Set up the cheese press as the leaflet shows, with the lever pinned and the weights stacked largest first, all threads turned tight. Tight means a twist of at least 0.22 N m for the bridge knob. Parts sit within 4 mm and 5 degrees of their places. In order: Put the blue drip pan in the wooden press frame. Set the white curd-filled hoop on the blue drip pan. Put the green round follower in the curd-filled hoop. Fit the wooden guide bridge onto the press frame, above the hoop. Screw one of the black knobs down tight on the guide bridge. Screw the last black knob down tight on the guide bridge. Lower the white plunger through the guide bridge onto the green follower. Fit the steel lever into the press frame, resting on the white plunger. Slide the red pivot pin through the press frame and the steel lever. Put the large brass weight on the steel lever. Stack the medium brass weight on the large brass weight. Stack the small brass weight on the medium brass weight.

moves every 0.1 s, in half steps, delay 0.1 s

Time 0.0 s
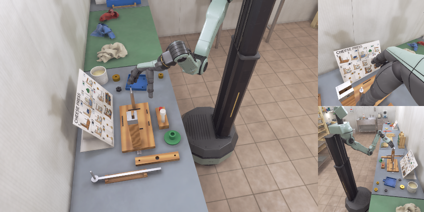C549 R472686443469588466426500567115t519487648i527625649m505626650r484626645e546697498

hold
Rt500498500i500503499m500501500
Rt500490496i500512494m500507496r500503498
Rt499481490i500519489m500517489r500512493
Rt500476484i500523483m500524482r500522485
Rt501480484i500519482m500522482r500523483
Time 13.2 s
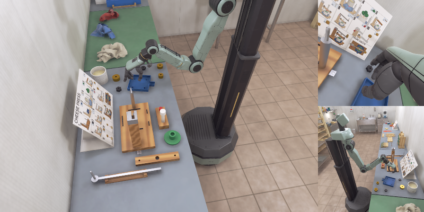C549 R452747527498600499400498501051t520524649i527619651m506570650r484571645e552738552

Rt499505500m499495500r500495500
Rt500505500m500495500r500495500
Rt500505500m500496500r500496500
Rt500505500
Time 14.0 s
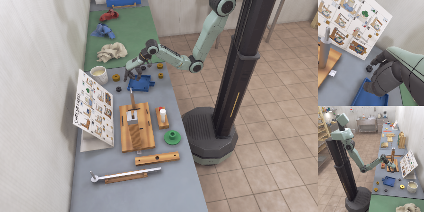C549 R452747527498600499400498501035t520536649i527619651m505562650r484563645e552738552

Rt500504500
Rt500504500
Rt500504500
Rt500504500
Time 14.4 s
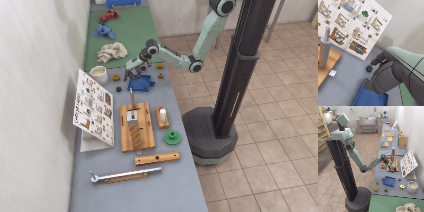C549 R452747527498600499400498501031t520541649i527619651m505562650r484563645e552738552

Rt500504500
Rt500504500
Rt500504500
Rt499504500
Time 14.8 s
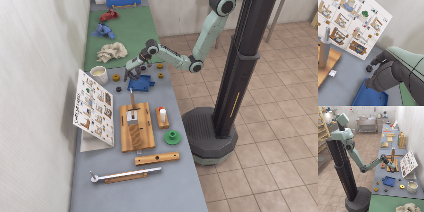C549 R452747527498600499400498501026t520546649i527619651m505562650r484563645e552738552

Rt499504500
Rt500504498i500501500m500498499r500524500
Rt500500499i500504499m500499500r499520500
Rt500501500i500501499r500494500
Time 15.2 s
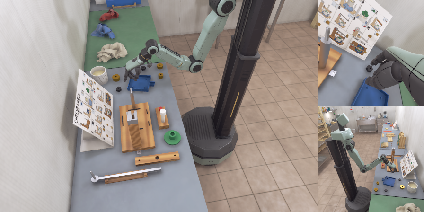C549 R452747527498600499400498501020t520551648i527619651m505561650r484576646e552738552

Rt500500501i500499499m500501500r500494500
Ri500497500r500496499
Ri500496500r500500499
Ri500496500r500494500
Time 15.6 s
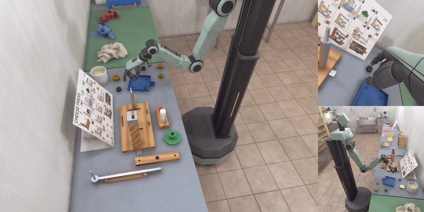C549 R452747527498600499400498501021t519550649i527618650m505562650r484573645e552738552

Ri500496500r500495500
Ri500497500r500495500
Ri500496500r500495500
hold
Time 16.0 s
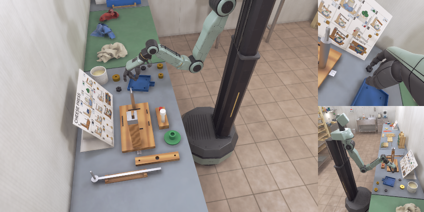C549 R452747527498600499400498501018t519550649i527613650m505562650r484566646e552738552

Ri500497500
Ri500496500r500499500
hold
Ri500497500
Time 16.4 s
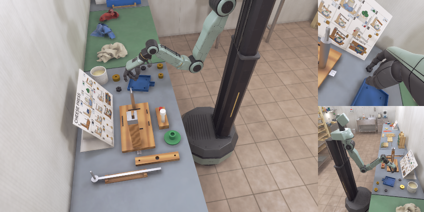C549 R452747527498600499400498501015t519550649i527607650m505562650r484563646e552738552

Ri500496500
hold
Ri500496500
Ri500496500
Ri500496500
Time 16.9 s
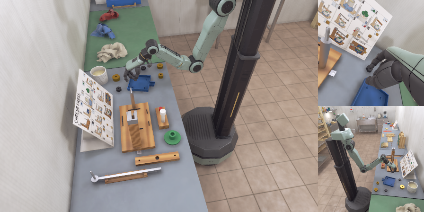C549 R452747527498600499400498501012t520550649i527602650m505562650r484563646e552738552

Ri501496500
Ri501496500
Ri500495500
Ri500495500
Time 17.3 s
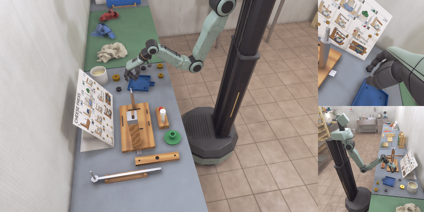C549 R452747527498600499400498501010t520550649i528597650m505562650r484563646e552738552

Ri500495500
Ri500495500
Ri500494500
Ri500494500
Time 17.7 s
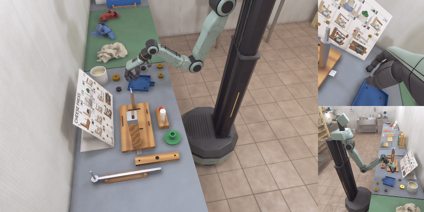C549 R452747527498600499400498501007t520550649i527590650m505562650r484563646e552738552

Ri500494500
Rt500494500i500486500m500507500r500507500
R503508510500502500500t500489500m500511500r500511500
R506518523500504500500t500487500i500495499m500512500r500511500
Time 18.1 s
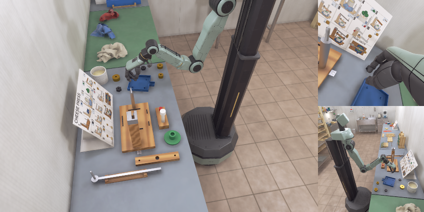C549 R452747527498600499400498501006t520547649i527578651m505566649r484567646e552738552

R510532541502506499500t500487500i500504500m500511501r500512500
R512546557500508497500t500488500i500509500m500511500r500510500
R514560558500510497500t500489500i500510500m500511500r500511500
R513568548502510499500t500489500i500511500m500511500r500511500
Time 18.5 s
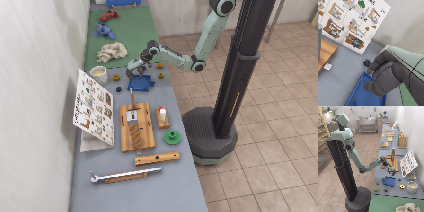C549 R454756537499600499400500507031t519531649i527581650m505581650r484581646e560740556

R508560529t500489500i500511500m500511500r500511500
R503544510500502500500t500489500i500511500m500511500r500511500
R501524502500502500500t500489500i500510500m500510500r500511500
R500508500t500489500i500510500m500510500r500511500
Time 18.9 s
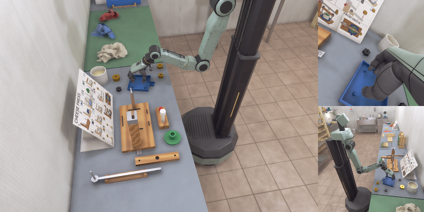C549 R456767543500600500401500510059t519517649i527596650m505596650r483596646e565742557

Rt500489500i500510500m500510500r500511500
R500500500t500489500i500511500m501511500r500510500
Rt500489500i500511500m501511500r500510500
Rt500489500i500511500m500511500r500510500
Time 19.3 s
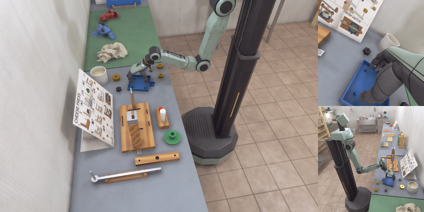C549 R456768543500600500401500511087t519503649i528610650m505609650r483610646e565742557

Rt500490500i500510500m500511500r500511500
Rt500490499m500510500r500511500
Rt500490497i500509497m500510498r500511498
Rt500490495i500510495m500510496r500510496
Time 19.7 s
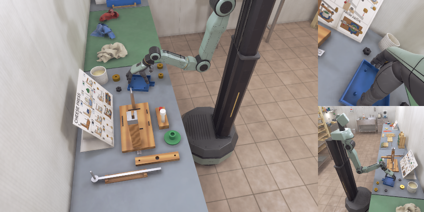C549 R455768543500600500401500511115t519489648i528622650m505624650r483625646e565742557

Rt500489494i500512494m500511494r501508495
Rt500488494i500514492m500511494r501507495
Rt499489494i500516490m500511493r500507494
Rt503489493i500513489m500510492r500513491
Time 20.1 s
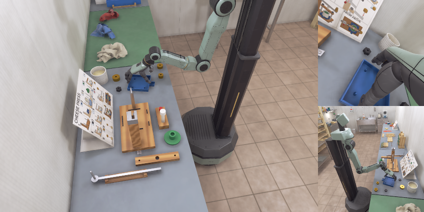C549 R455768543500600500401500511115t519473641i527637642m505639642r484636639e565742557

Rt499491492i500512490m500509492r500509493
Rt500494494i500506494r500509493
hold
Rm500501499r500503498
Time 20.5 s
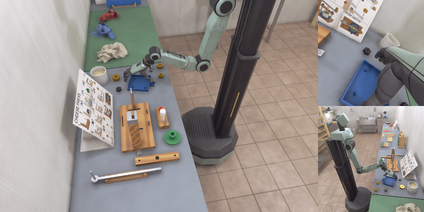C549 R455768543500600500401500511115t519463633i527648633m505648634r484648630e565742557

hold
hold
R500514500
R500530500
R501538502
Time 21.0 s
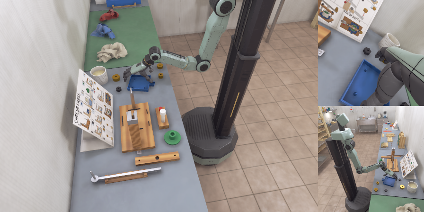C549 R455771543500600500401500511115t520463632i527648633m505648633r484649629e566742558

R501540502
R500530500
R500518500
R500508500
